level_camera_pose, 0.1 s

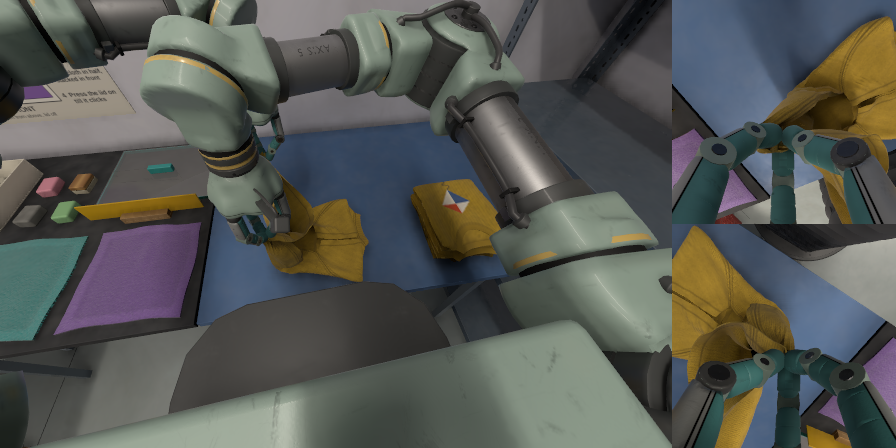R -119 343 228, 0 100 0, -99 0 -17, 0, tips 0 -8 147, 6 4 147, -3 7 145. L -153 344 425, 0 100 0, 99 0 17, 2, tips 0 7 147, 9 -5 148, -9 -6 146. Base. Head -12 54. Camera 550, 0 82 58, 100 0 0
R470586307500600500401500483000t500500500i500500500m500500500 L462586356500600500599500517002t500500500i500500500m500500500 B500500500 E500500

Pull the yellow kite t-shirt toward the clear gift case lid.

R463590307500600500401500483035t500528481i469481471m527480474 L455590357500600500599500517034t500474481i466519470m531519472 E499500
